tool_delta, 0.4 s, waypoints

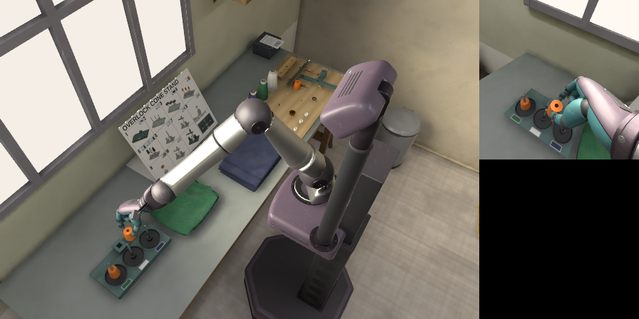R -356 1164 597, -16 93 -34, -90 0 43, 14, tips 15 27 124, 15 66 125, 6 45 63, -10 42 56, -22 42 51. Base. Camera 1363, 1 79 61, 100 -1 0

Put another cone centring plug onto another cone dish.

R514506522500501499486t501512497i502489497m500499500r500499501l500500500
